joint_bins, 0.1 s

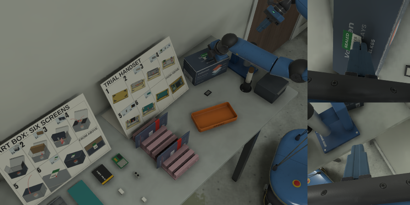R joints 17 11 100 39 -90 121, 579 -219 157, 45 52 -72, 76 -65 1, 0. L joints -9 40 54 13 -67 63, 745 60 125, 41 -28 -87, -72 49 -50, 0. Torso joints 725. Base. Camera 429 1315 1390, 27 -55 -79, -89 -45 0

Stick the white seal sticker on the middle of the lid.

128 128 128 128 128 128 6 128 128 128 128 128 128 0 128 128 128 128
